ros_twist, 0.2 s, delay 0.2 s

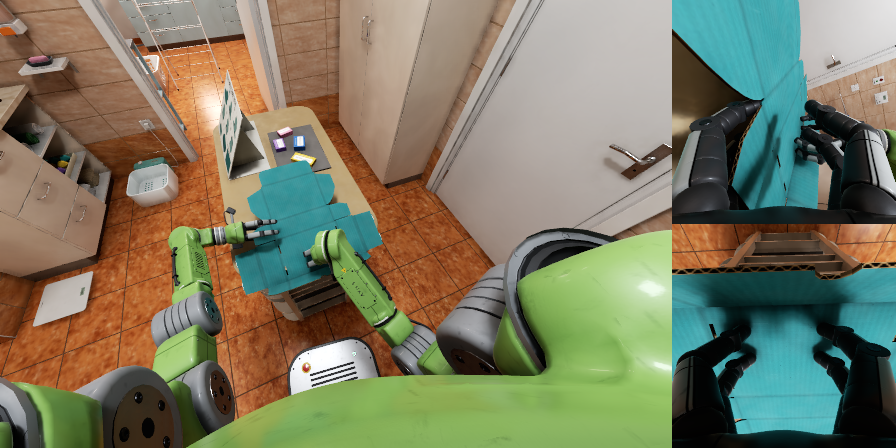R 441 -55 880, 37 6 -93, -14 99 1, 70, tips 18 -43 146, 18 43 147, -18 43 147, -18 -42 147. L 556 99 935, 13 -94 -30, -44 -33 84, 44, tips 18 30 147, 18 -31 147, -18 -30 147, -18 30 147. Base. Head -14 57. Camera 97 -17 1603, 53 -13 -84, -24 -97 0

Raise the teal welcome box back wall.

right_twist: {linear: {x: 0.008, y: 0.000, z: 0.001}, angular: {x: -0.05, y: 0.41, z: 0.03}}
right_gripper: {position: 0.072}
right_thumb: {thumb_x: 0.000, thumb_y: 0.000, thumb_z: 0.000}
right_index: {index_x: 0.000, index_y: 0.000, index_z: 0.000}
right_middle: {middle_x: 0.000, middle_y: 0.000, middle_z: 0.000}
right_ring: {ring_x: 0.000, ring_y: 0.000, ring_z: 0.000}
left_twist: {linear: {x: -0.026, y: -0.004, z: -0.026}, angular: {x: 0.10, y: -0.64, z: -0.22}}
left_gripper: {position: 0.044}
left_thumb: {thumb_x: 0.000, thumb_y: 0.000, thumb_z: 0.000}
left_index: {index_x: 0.000, index_y: 0.000, index_z: 0.000}
left_middle: {middle_x: 0.000, middle_y: 0.000, middle_z: 0.000}
left_ring: {ring_x: 0.000, ring_y: 0.000, ring_z: 0.000}
cmd_vel: {linear: {x: 0.000, y: 0.000}, angular: {z: 0.00}}
head: {pan: 0.00, tilt: 0.00}
